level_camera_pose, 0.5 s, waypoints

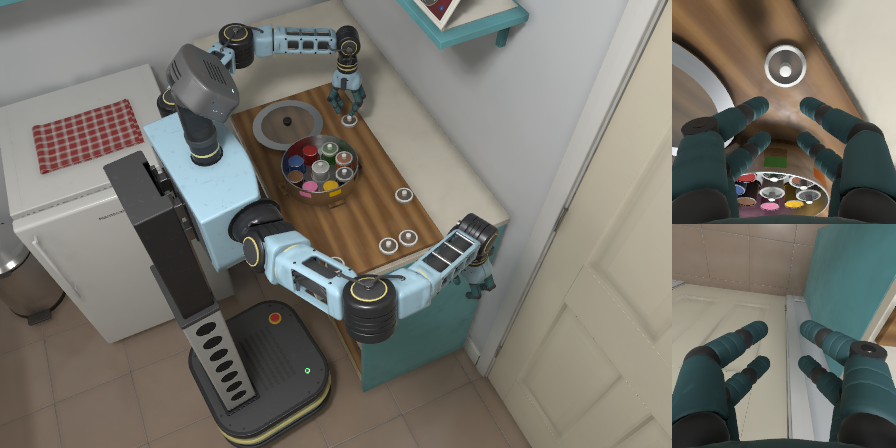R 268 1187 675, 10 99 6, -53 0 85, 26, tips 19 -21 131, 19 21 131, -19 21 131, -19 -21 131. L -12 1232 1323, -4 99 -12, 96 1 -26, 25, tips 18 21 131, 19 -21 131, -19 -20 131, -19 20 131. Base. Camera 1337, -3 81 58, 100 4 0
R567797419510599506447500585026t500500500i500500500m500500500r500500500 L497808581496599488596501474025t500500500i500500500m500500500r500500500 B500500500

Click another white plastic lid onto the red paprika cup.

R567797419509599506447500585026t500500499i500500499m500500499r500500499 L498823583497599489597500475026t500501500
